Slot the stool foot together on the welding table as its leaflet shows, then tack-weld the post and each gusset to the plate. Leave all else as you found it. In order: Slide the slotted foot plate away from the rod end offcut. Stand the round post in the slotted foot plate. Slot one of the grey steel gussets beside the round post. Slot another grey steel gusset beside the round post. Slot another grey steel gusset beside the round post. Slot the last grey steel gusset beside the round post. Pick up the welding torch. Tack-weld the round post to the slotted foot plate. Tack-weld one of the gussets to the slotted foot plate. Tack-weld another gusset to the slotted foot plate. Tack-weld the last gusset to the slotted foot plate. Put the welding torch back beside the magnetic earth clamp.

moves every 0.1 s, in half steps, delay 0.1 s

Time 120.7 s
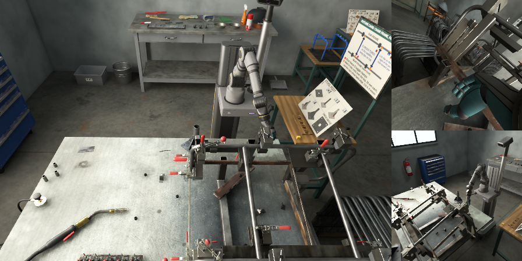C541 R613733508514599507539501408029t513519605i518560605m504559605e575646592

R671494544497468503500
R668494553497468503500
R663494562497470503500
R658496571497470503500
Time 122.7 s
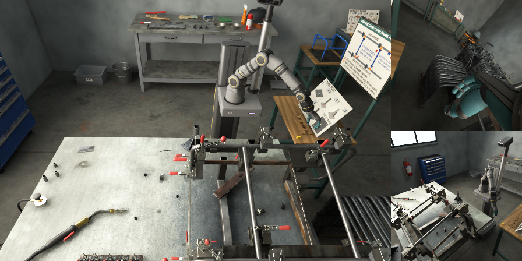C541 R680732535505600506574500433029t513519605i518560605m504559605e602652594

hold
hold
B500498499
B500495499
B500491500
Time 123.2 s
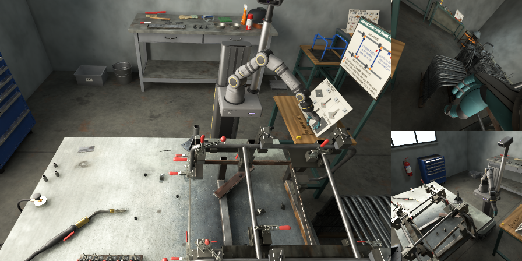C541 R679732535505600506574500433029t513519605i518560605m504559605e602652594

B499486500
B499482500
B498478500
B498475500
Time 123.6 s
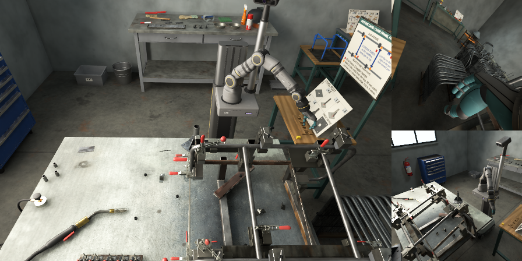C541 R673732535506600506574500433029t513519605i518560605m504559605e596652595

B498471500
B498467501
B498463501
B498460500
